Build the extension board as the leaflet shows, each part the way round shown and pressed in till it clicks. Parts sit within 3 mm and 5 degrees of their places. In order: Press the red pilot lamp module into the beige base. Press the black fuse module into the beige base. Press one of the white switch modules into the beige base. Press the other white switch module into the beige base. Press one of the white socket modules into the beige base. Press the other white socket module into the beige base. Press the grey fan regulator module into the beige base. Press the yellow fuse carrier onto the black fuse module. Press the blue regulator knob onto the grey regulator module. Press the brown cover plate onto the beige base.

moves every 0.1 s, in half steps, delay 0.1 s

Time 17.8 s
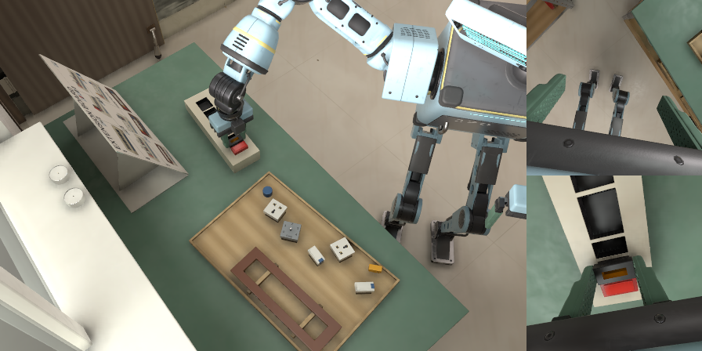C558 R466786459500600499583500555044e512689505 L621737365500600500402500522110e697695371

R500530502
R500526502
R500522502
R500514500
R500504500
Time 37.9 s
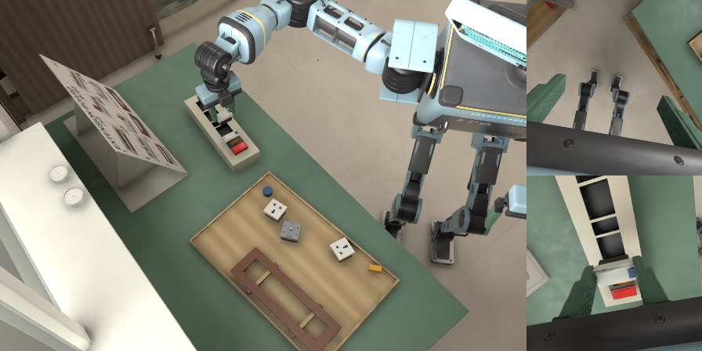C558 R456772475500600500584500554044e513721527 L621737365500600501402500522110e697694371

R484528520500498500500
R495524505
hold
hold
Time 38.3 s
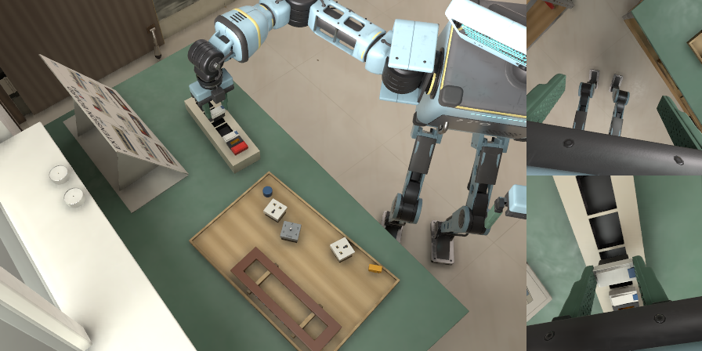C558 R453777479500600500583500555044e513721527 L621737365500600501402500522110e697694371

hold
R498514500e496510497
R498526500500498500500
R498526498
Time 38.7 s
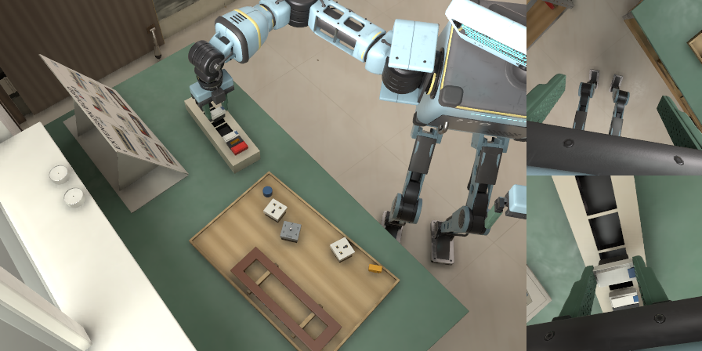C558 R453779479500600500583500555044e513723527 L621737365500600501402500522110e697695371

R500520498
R500518500
R500520500
R500524500
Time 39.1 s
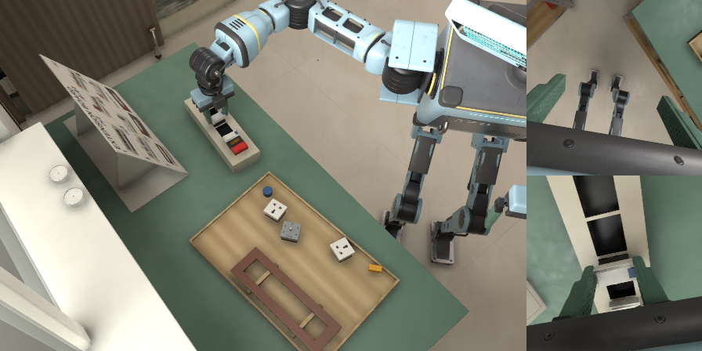C558 R453784479500600500583500556044e513723527 L621737365500600500402500522110e697695371

R500526500
R500528500
R500528500
R500524500
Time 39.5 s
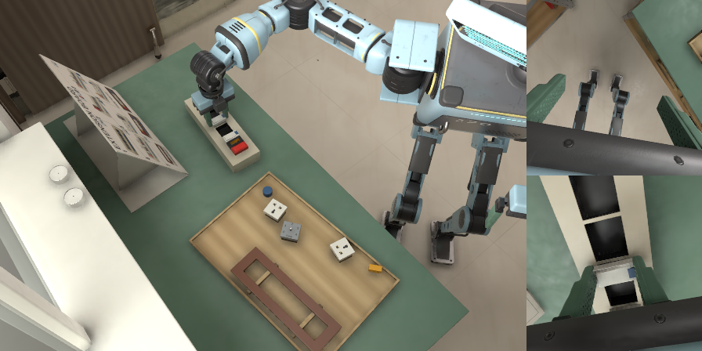C558 R453787479500600499583501556044e512723527 L621737365500600500402500522110e697695371

R500520500
R500512500
R500502500e502506502
R500494500
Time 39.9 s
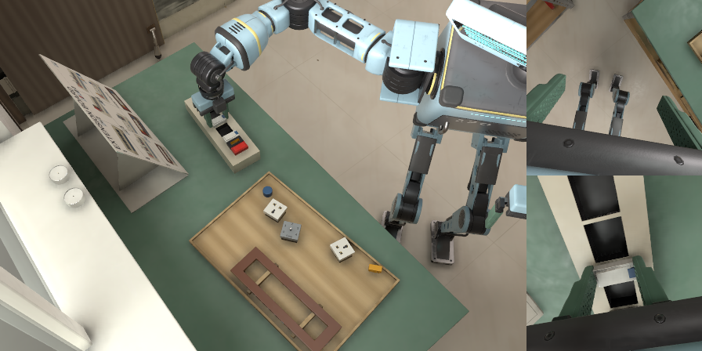C558 R453787479500600499583500556044e513724527 L621737365500600501402500522110e697695371

R500488498
R502488498
R502492500
hold
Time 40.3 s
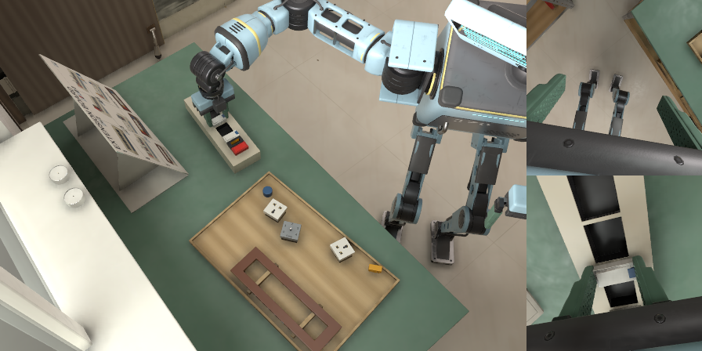C558 R453786478500600500583500556044e513724527 L621737365500600501402500522110e697695371

hold
hold
R500500500
R500506500500500500514
hold
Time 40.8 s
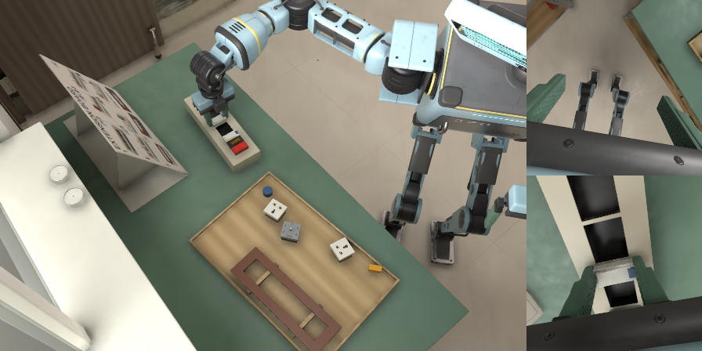C558 R453786479500600500583500556044e513724527 L621737365500600500402500522110e697695371

hold
hold
R500498500
R500484500
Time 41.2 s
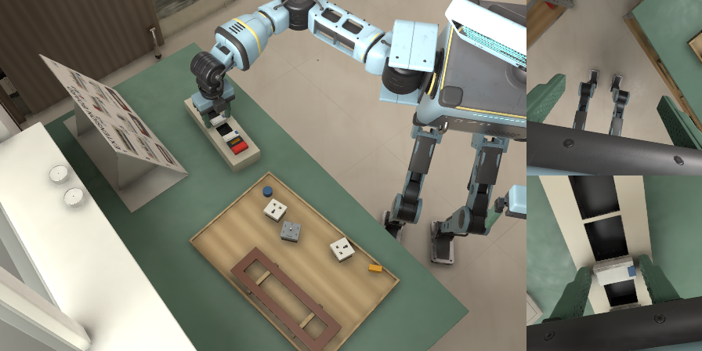C558 R453786478500600500583500556058e512724527 L621737365500600501402500522110e697695371

R503466496
R514458476500498500500
R526460454500496500500e495498493
R540470432500492500500e488502486
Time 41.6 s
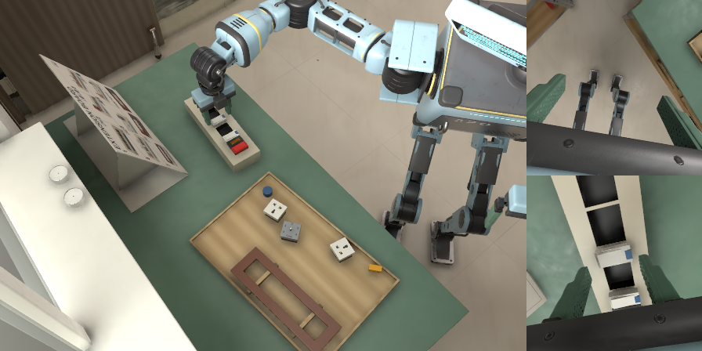C558 R456778473500600500582500557058e512722526 L621737365500600500402500522110e697695371

R549482417500490500500e482502477
R552488410500488500500e477504470
R552494408498486498500
R552496408498486498500
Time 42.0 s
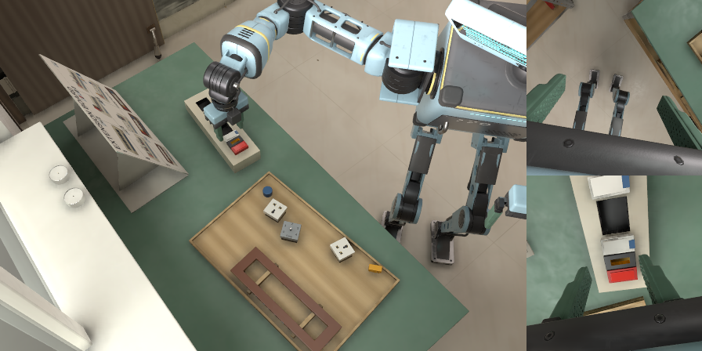C558 R467775454500600500576500565058e507723520 L621737365500600500402500522110e697694371

R554500410500486500500
R554502408500484500500
R552502410498484500500
R554504410498486500500
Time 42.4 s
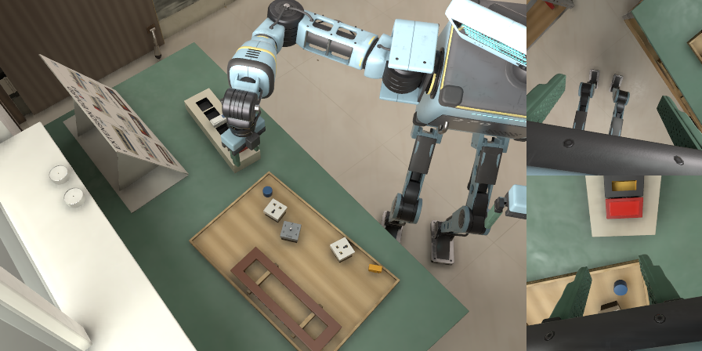C558 R480775431500600500567500574058e501724508 L621737365500600501402500522110e697694371

R554506410500486500500
R552510410500486498500
R551514413500488498500
R543522426500490500500
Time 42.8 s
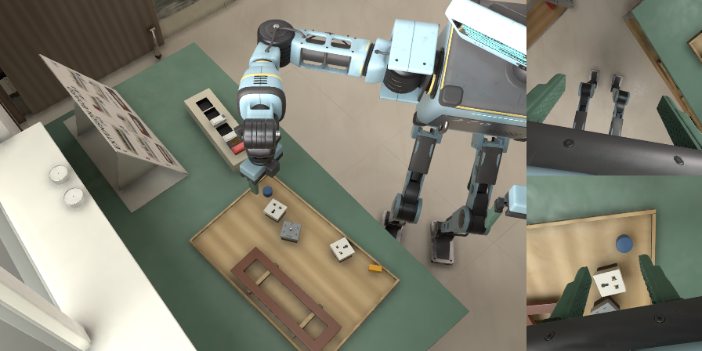C558 R490777414500600501560499580058e495728491 L621737365500600500402500522110e697694371

R534526443
R520530469498496500500
R506528489
R500516500
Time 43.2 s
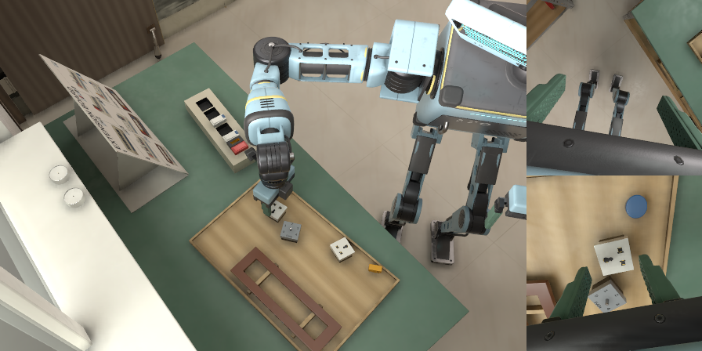C558 R495783406500600500558500582058e494731483 L621737365500600500402500522110e697694371

hold
hold
hold
R498512502
R497524504
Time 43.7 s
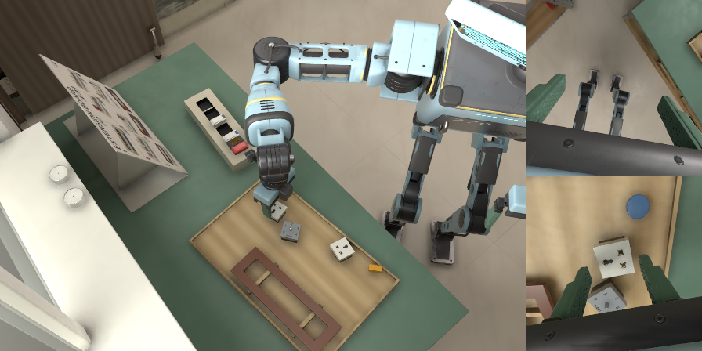C558 R495784406500600500558500582058e494731484 L621737365500600501402500522110e697694371

R499528504500502500500
R500524500
R500518498
R500512500
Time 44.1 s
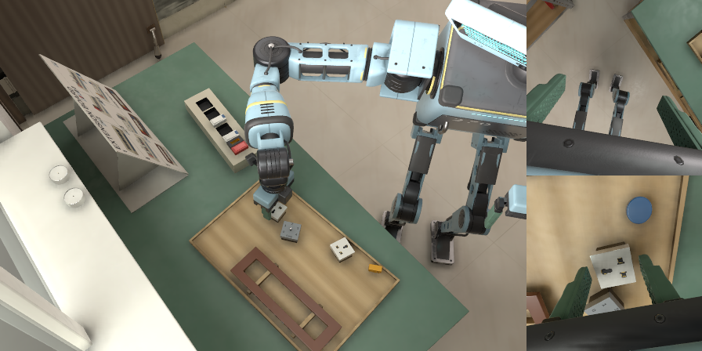C558 R495789407500600500558500581058e494731484 L621737365500600501402500522110e697694371

hold
hold
R500500500500500500460
R500500500500500500460
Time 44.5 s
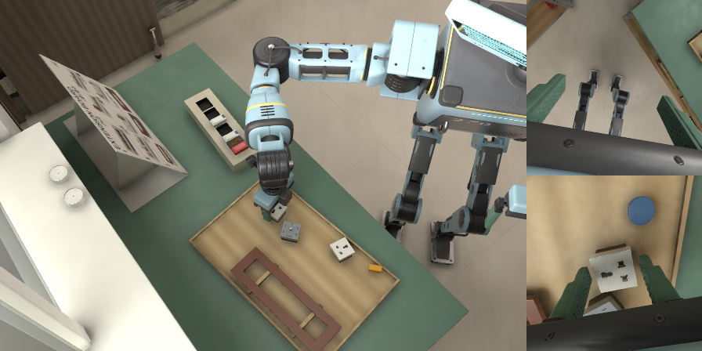C558 R495790407500600500558500581058e494731484 L621737365500600501402500522110e697694371

R500500500500500500460
R500500500500500500460
R500498500500500500490
R500482500500500500490
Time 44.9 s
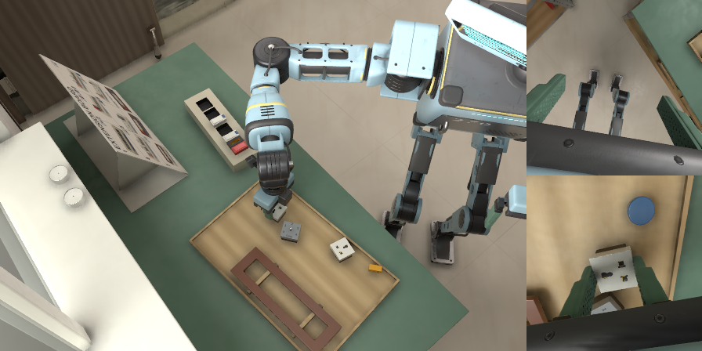C558 R495790407500600500558500581044e494731484 L621737365500600501402500522110e697694371

R500464500500500500490
R497446508
R489434518500504500500
R475432540500508500500
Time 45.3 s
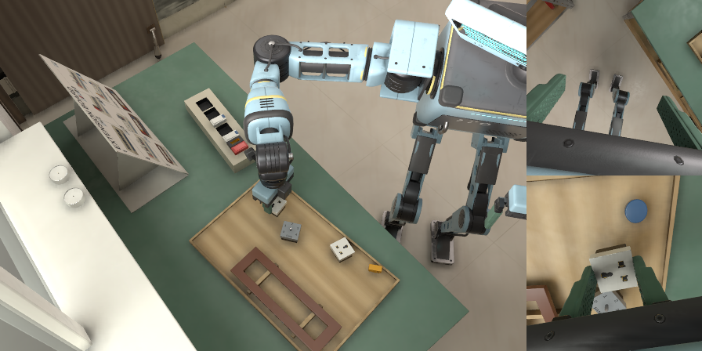C558 R494779409500600500559500581044e494730486 L621737365500600501402500522110e697694371

R463442563500510500500e507488556
R456458578500512500500
R453472583502514500500
R449482587502516500500
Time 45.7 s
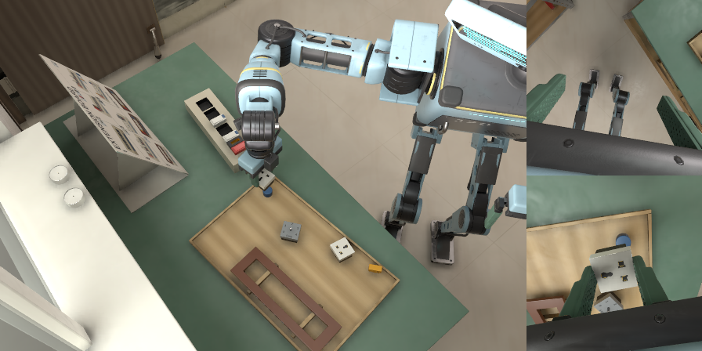C558 R485769425500600500566500575044e497726500 L621737365500600500402500522110e697695371

R448488588500516500500
R448494590500516500500e528490562
R448498588502516500500e529496558
R448500588502514500500e529496554
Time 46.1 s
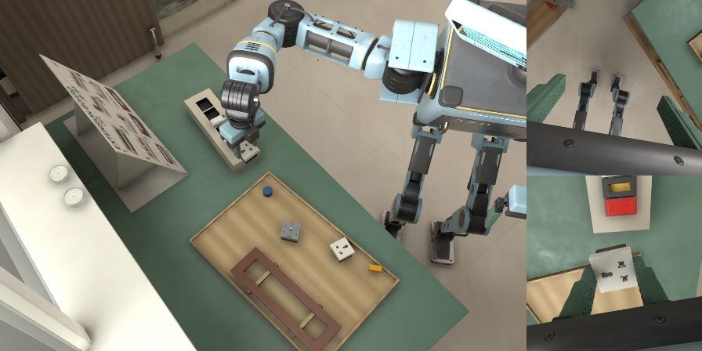C558 R472768447500600500576500565044e504724514 L621737365500600500402500522110e697695371

R448502588500514500500e528496548
R448508588500514500500
R451514585502512500500
R459522570502510500500
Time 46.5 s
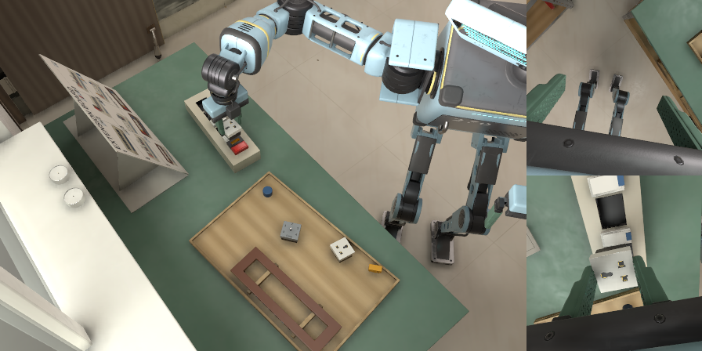C558 R462770464501600500581499558044e510723523 L621737365500600501402500522110e697694371

R471528550500506502500
R485532528
R494528509e503510505
R500516502502502500500
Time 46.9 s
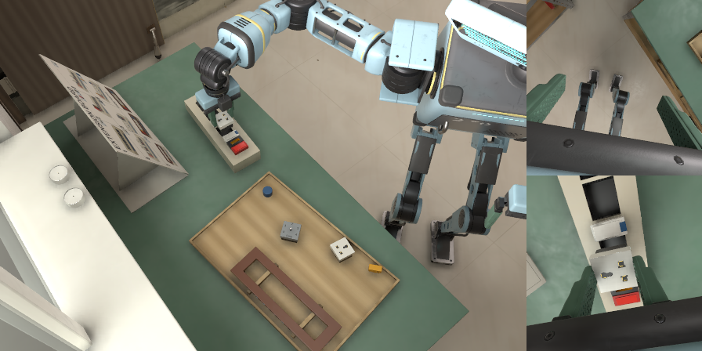C558 R458776471500600500583500556044e512724526 L621737365500600500402500522110e697695371

R500504500
R500500500500500500500
hold
R500502500
R502512500
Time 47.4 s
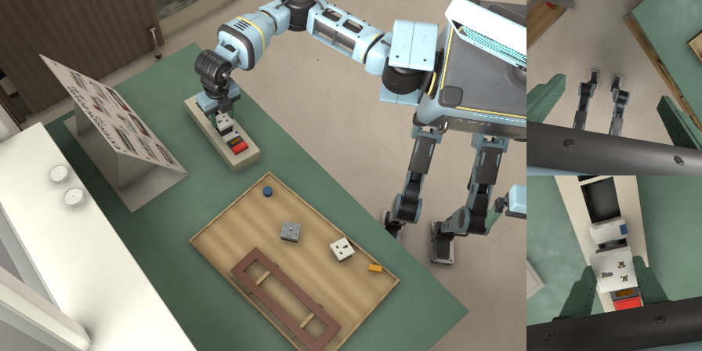C558 R458777471500600500583500556044e512724526 L621737365500600500402500522110e697695371

R502522502500498500500
R500524502
R500520500
R500520500
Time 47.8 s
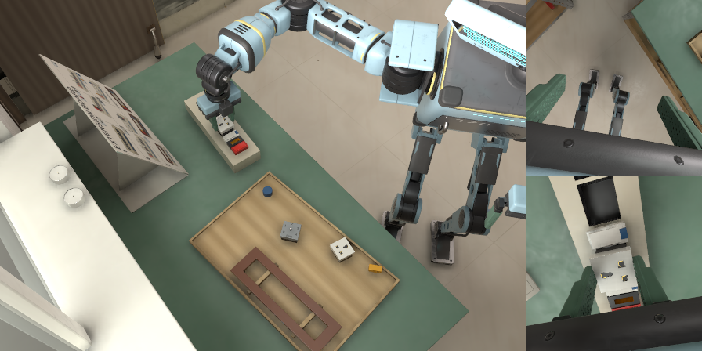C558 R458782471500600500583500556044e512724526 L621737365500600501402500522110e697695371

R500522500
R500522500
R500522500
R500522500
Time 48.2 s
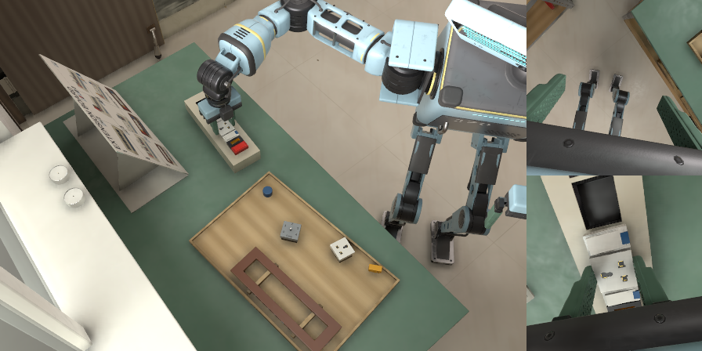C558 R458786471500600500583500556044e512724526 L621737365500600500402500522110e697695371

R500524500e502510502
R500526500
R500524500
R500516500
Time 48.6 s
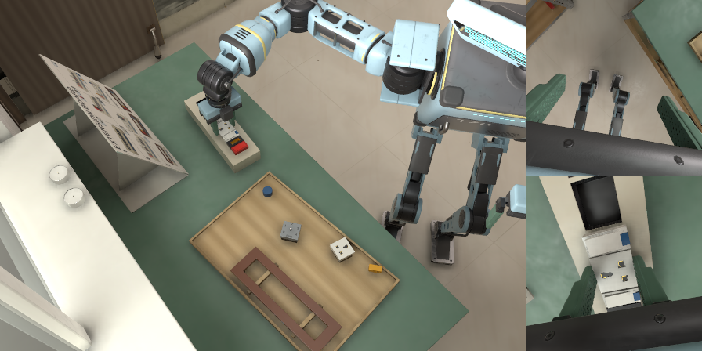C558 R458786471500600500583500556044e512725526 L621737365500600500402500522110e697695371

R500506500
R500498500
R500492500
R500490500
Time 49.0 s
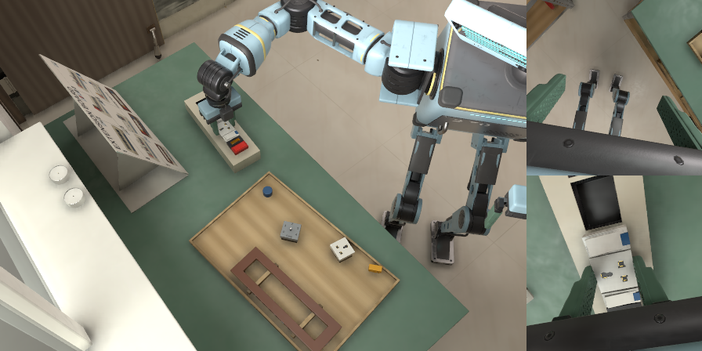C558 R458786471500600500583500556044e512725526 L621737365500600501402500522110e697695371

hold
hold
hold
R500502500
R502506500500500500514
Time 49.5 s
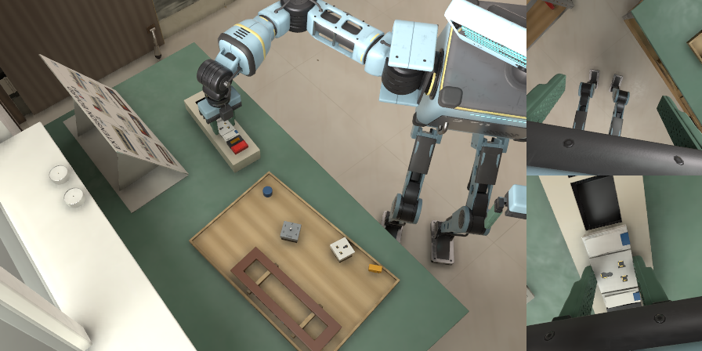C558 R458786471500600500583500556044e512725526 L621737365500600500402500522110e697695371

hold
hold
hold
R500498500
R500482500
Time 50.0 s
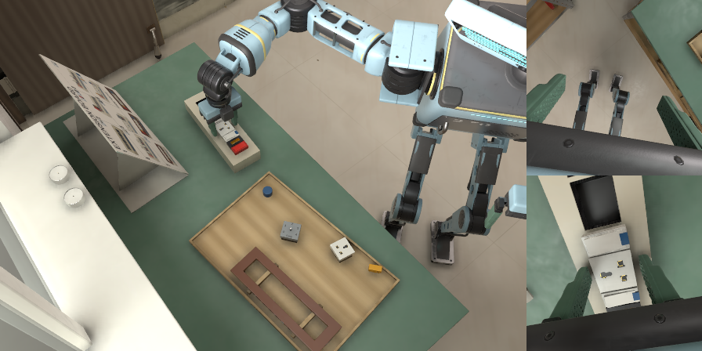C558 R458786471500600500583500556058e512725526 L621737365500600501402500522110e697695371

R503466494
R518462477e500500500
R536464455e493504493
R554472436500502500500
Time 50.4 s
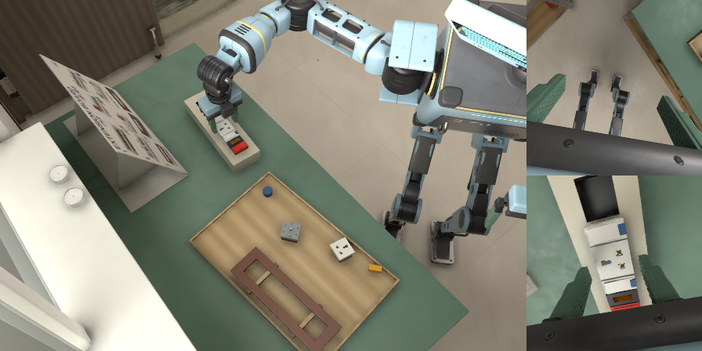C558 R462778466500600500583500556058e511724525 L621737365500600500402500522110e697694371

R564482422
R569490417500502500500
R569494417500504500500e477506468
R569496419e473512459
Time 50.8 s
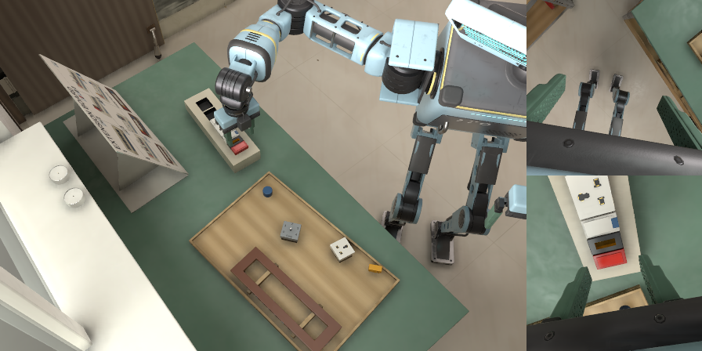C558 R475775451499600500584500555058e507724519 L621737365500600501402500522110e697695371

R571496417498502498500
R569496419498504498500
R569500417
R571500417500502500500
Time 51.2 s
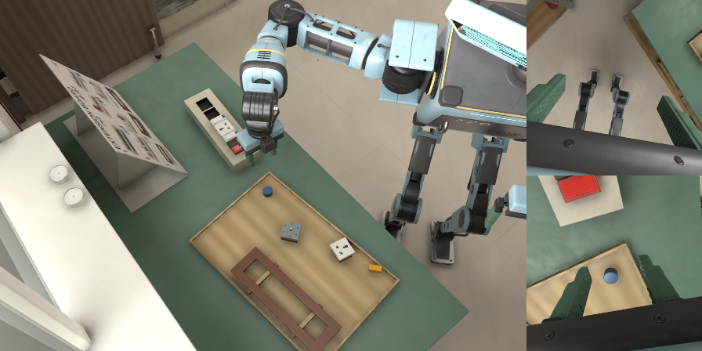C558 R490774433500600500585500552058e500726507 L621737365500600500402500522110e697694371

R571500417500504500500
R569502417498504500500
R569504419
R571502419498502498500
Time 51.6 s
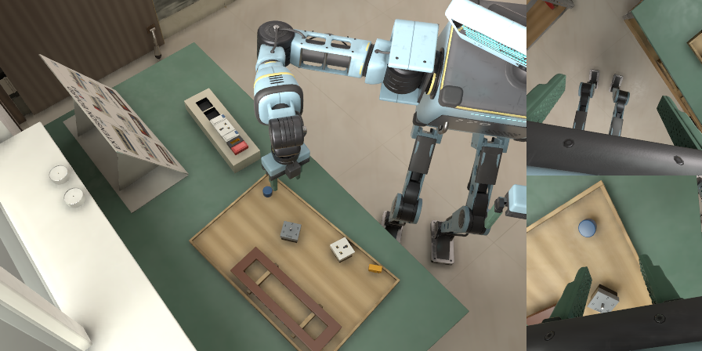C558 R506775414500600500586500550058e494729487 L621737365500600500402500522110e697694371

R571504417500504498500
R571506417500504500500
R571508419e508514394
R569510420500502500500e513508401
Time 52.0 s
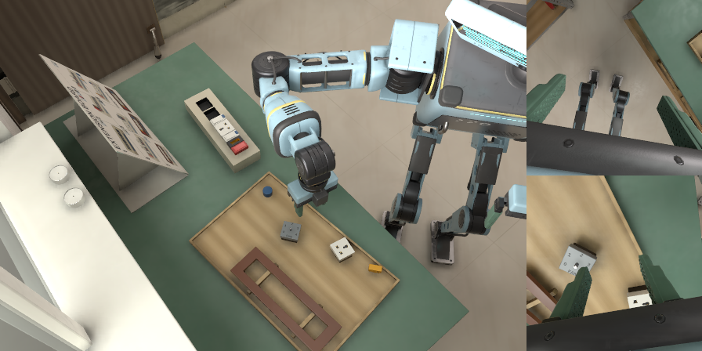C558 R521775396500600500587500548058e494733464 L621737365500600500402500522110e697694371

R567512420498502500500
R558518433498502500500
R545524449
R525528472
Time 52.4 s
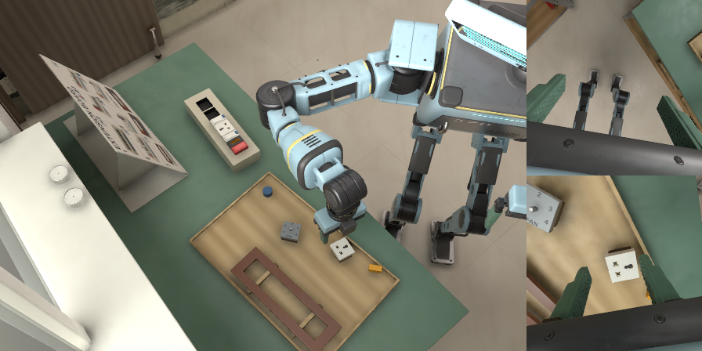C558 R535779380500600500588500547058e498736445 L621737365500600500402500522110e697695371

R510528490
R502518498
hold
R500500500
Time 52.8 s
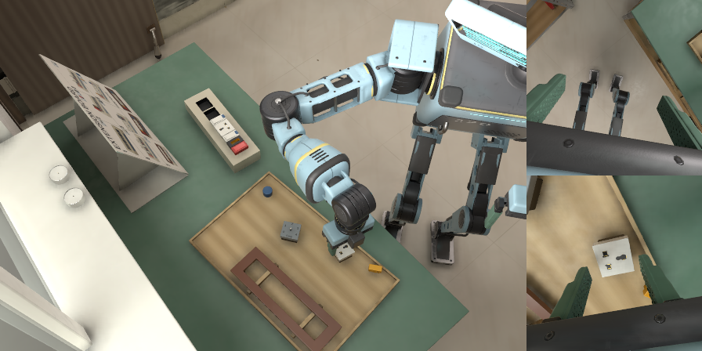C558 R537783377500600500588500547058e499738444 L621737365500600500402500522110e697695371

hold
hold
R497506504
R497512508
R499516506
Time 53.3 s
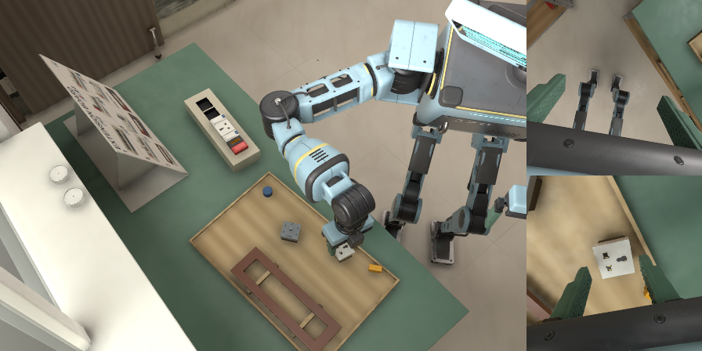C558 R537785378500600500588500547058e499738445 L621737365500600501402500522110e697695371

R500518502
R500520500
R498518500
R500514502
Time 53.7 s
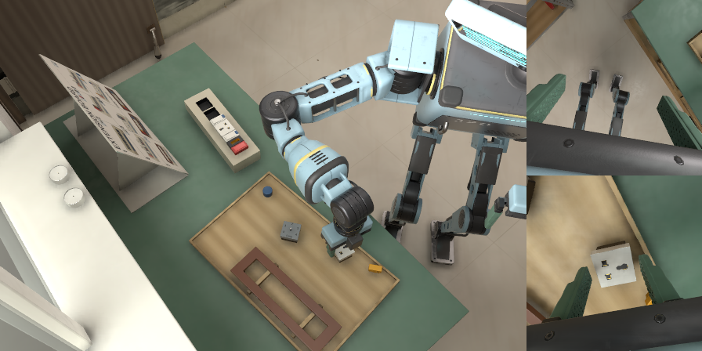C558 R537789378500600500588500547058e499740446 L621737365500600501402500522110e697695371

R500510502500500500460
R500506500500500500460
R500502500500500500460
R500500500500500500490
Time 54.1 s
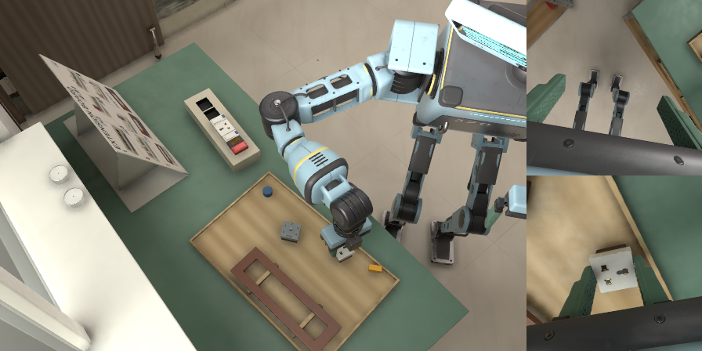C558 R537790379500600500588500547044e499740446 L621737365500600501402500522110e697695371

R500498500500500500490
R500482500500500500490
R498462502500502500500
R490444512500510500500
R477436527500520500500
